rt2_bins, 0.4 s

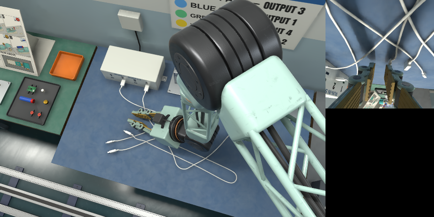R 739 -537 39, 78 -20 -60, 25 97 0, 24. Base. Camera 480 -255 1060, 15 -31 -94, -97 -21 -9

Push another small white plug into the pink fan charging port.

0 129 130 128 128 128 128 221 128 128 128
